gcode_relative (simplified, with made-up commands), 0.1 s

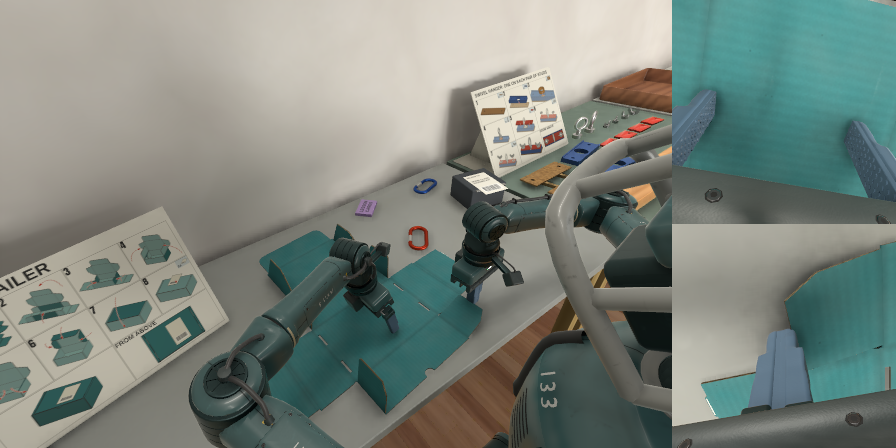R 352 -190 31, -1 -4 -100, -2 100 -4, 0. L 469 -9 17, 0 -28 -96, -100 0 0, 100. Base. Camera 81 313 633, 69 -43 -59, -59 -80 -10

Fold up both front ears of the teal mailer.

T1 G91 G1 X-0.1 Y2.1 Z5.7 A0.7 B0.0 C-0.2 S1.5
T2 G91 G1 X0.0 Y0.0 Z0.0 A0.0 B0.0 C0.0 S100.3
